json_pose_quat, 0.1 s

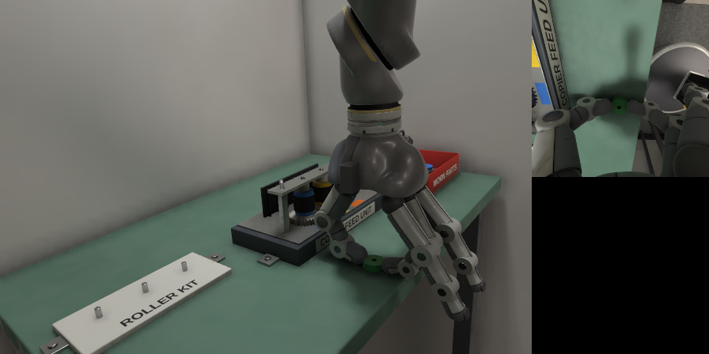R 479 -39 4, 0 0 -100, -98 -21 0, 21, tips 0 -25 157, 30 107 170, 0 19 160, -30 107 170. Camera 180 319 276, 79 -54 -30, -58 -81 -9
{"arm": {"position": [0.479, -0.039, 0.004], "rotation": [0.002, 0.779, -0.627, 0.000], "gripper": 0.021, "thumb": [0.000, -0.025, 0.157], "index": [0.030, 0.107, 0.170], "middle": [0.000, 0.019, 0.160], "ring": [-0.030, 0.107, 0.170]}}

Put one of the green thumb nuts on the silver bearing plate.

{"arm": {"position": [0.480, -0.039, 0.016], "gripper": 0.007, "thumb": [0.000, -0.020, 0.155], "index": [0.030, 0.099, 0.175], "middle": [0.000, 0.010, 0.156], "ring": [-0.030, 0.103, 0.173]}}
